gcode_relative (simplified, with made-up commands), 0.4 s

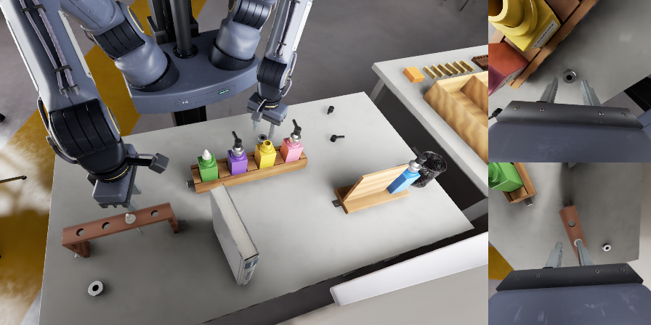R 511 -294 177, 0 0 -100, 92 -39 0, 28. L 364 118 53, 0 0 -100, -84 -54 0, 45. Base. Camera 826 -215 693, -48 28 -83, 44 90 5

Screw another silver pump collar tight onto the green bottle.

T1 G91 G1 X9.6 Y-25.2 Z-8.1
T2 G91 G1 X-0.1 Y0.0 Z-0.3
